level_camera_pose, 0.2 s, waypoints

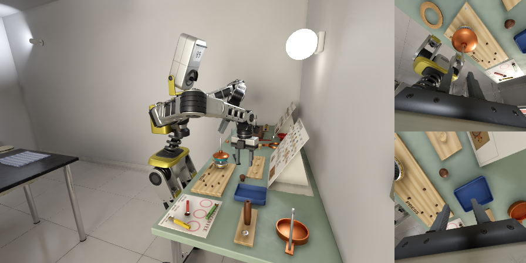R 197 372 820, 0 100 0, 80 0 -60, 50. L 120 276 1042, -45 89 -6, 13 0 -99, 32. Base. Camera 1314, -1 26 97, 100 5 0
R549593455500600500580500440050 L530569510455589494513500401032 B500500500

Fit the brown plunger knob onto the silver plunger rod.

R550595459 L534569515455589494513500401032
